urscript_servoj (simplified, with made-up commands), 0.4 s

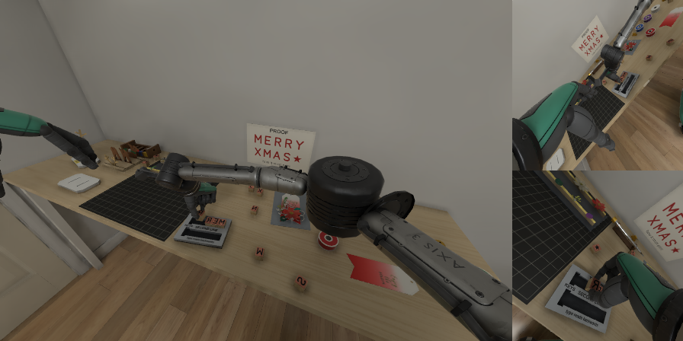R joints 95 -8 -97 61 62 -82 88, 552 134 62, -13 3 -99, 96 -26 -13, 11, tips 15 28 124, 15 64 125, 7 44 63, -10 43 56, -22 42 51. L joints 74 84 -36 108 110 -86 -16, 426 333 300, 0 0 -100, -71 70 0, 96, tips 15 12 123, 21 -106 124, 4 -106 125, -13 -107 122, -28 -104 102. Torso joints 251. Base. Head -5 26. Camera 144 -8 474, 84 -8 -54, -9 -100 1
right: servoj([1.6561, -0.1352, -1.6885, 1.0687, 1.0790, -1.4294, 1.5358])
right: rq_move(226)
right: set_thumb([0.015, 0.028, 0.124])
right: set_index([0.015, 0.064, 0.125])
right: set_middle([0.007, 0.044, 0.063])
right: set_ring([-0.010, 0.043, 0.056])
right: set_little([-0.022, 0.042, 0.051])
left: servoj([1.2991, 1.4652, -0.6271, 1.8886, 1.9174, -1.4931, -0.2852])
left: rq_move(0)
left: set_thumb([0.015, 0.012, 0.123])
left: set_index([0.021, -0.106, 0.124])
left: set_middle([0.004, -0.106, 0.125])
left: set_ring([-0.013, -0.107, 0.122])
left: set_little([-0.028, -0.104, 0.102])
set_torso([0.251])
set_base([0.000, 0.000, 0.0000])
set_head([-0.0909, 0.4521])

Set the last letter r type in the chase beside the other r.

right: servoj([1.6372, -0.1463, -1.6750, 1.0479, 1.0517, -1.4284, 1.5339])
right: rq_move(255)
right: set_thumb([0.016, 0.039, 0.122])
right: set_index([0.017, 0.054, 0.122])
right: set_ring([-0.010, 0.043, 0.055])
right: set_little([-0.021, 0.041, 0.052])
left: servoj([1.2984, 1.4654, -0.6274, 1.8877, 1.9182, -1.4921, -0.2862])
set_base([0.000, 0.000, 0.0002])
